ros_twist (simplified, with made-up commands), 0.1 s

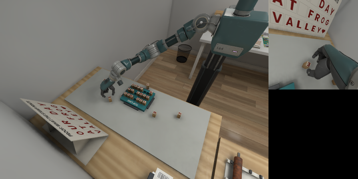R 578 -562 904, 1 0 -100, 76 -65 0, 28, tips 15 17 124, 16 76 125, 6 44 74, -10 40 66, -22 39 60. Base. Camera 947 -89 1572, -56 -38 -74, -52 85 -4

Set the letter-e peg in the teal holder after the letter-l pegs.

twist: {linear: {x: 0.002, y: 0.002, z: -0.061}, angular: {x: 0.00, y: 0.00, z: 0.00}}
gripper: {position: 0.021}
thumb: {thumb_x: 0.000, thumb_y: 0.000, thumb_z: 0.000}
index: {index_x: 0.000, index_y: 0.000, index_z: 0.000}
middle: {middle_x: 0.000, middle_y: 0.000, middle_z: 0.000}
ring: {ring_x: 0.000, ring_y: 0.000, ring_z: 0.000}
little: {little_x: 0.000, little_y: 0.000, little_z: 0.000}
cmd_vel: {linear: {x: 0.000, y: 0.000}, angular: {z: 0.00}}
